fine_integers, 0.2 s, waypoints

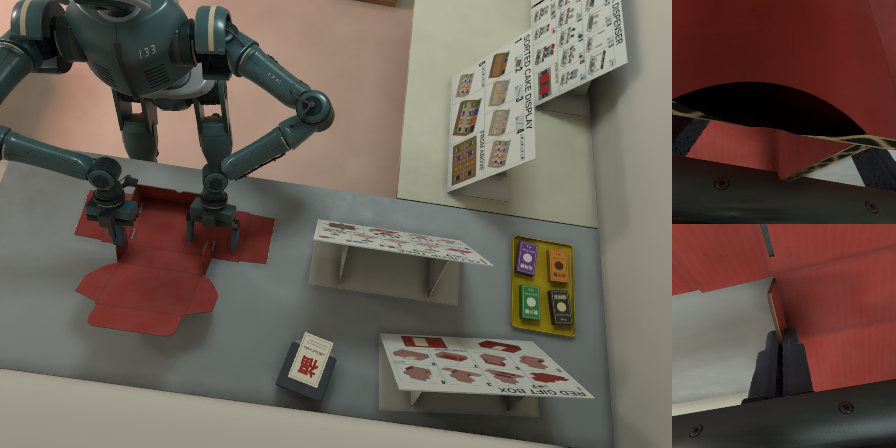R 515 -37 78, 49 -8 -87, 14 99 -1, 2. L 497 193 19, 54 -12 -83, 21 98 0, 110. Base. Camera 927 428 1313, -35 8 -93, 2 100 8
51516,-3655,7764,1790,26213,-591,222,49669,19318,1855,2738,25458,-883,10956,0,0,0

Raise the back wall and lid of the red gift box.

50264,-3297,7651,1573,24557,-692,388,49481,19647,701,2642,25305,-796,10980,21,-3,-3
